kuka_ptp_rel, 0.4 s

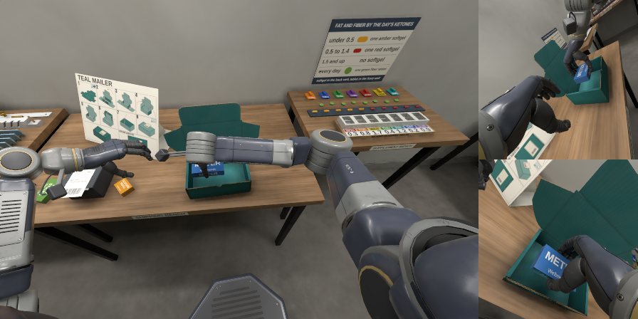R joints 8 73 -85 89 37 -88 80, 510 43 120, 0 0 -100, 100 -1 0, 53, tips 15 9 124, 21 77 125, 4 77 125, -12 77 122, -28 76 109. L joints 68 49 -56 89 96 -80 -55, 498 244 178, 21 -37 -91, -45 79 -42, 63, tips 15 -8 124, 21 -86 125, 4 -85 125, -12 -86 121, -27 -89 109. Torso joints 565. Base. Head -9 50. Camera 110 -11 622, 63 -10 -77, -16 -99 0

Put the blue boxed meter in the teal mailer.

R: PTP_REL {A1 0.18, A2 -5.06, A3 -5.58, A4 -5.09, A5 -4.93, A6 7.73, A7 1.78}
R: GRIP(38.2)
L: PTP_REL {A1 0.05, A2 -0.10, A3 -0.04, A4 -0.01, A5 -0.04, A6 0.01, A7 -0.10}
L: GRIP(62.3)
